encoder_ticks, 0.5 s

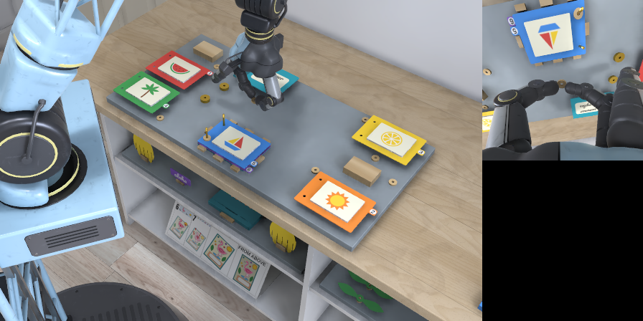R joints -2 30 26 126 -20 28 -68, 526 222 106, -2 5 -100, -34 94 6, 10, tips 0 -19 158, 30 109 169, 0 14 160, -30 101 173. Torso joints 510. Camera 183 -741 973, 21 66 -72, 95 -31 0
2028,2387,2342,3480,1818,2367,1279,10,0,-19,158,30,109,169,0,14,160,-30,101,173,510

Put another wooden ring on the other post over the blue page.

1997,2376,2370,3549,1779,2327,1248,0,0,-15,156,30,111,168,0,9,158,-30,101,173,510
